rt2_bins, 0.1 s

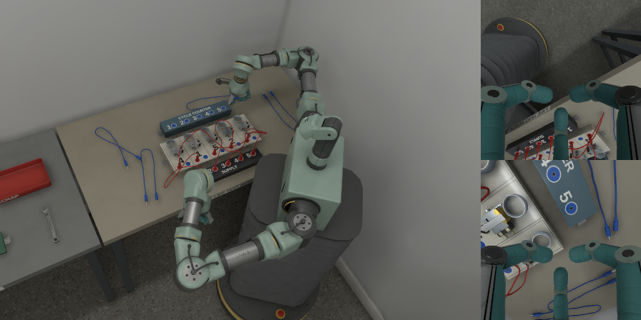R 360 -470 140, 7 -9 -99, -33 -94 7, 23, tips 0 -19 133, 17 10 133, -17 9 133. L 383 167 186, 0 0 -100, 81 58 0, 24, tips 0 20 133, 17 -10 132, -17 -10 133. Base. Camera 251 846 1540, 1 -58 -81, -98 -18 11

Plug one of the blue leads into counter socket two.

0 127 112 124 124 131 156 213 128 128 128 128 128 128 128 128 128 128 128 128 128 128 128 212 128 128 128 128 128 128 128 128 128 128 128 128
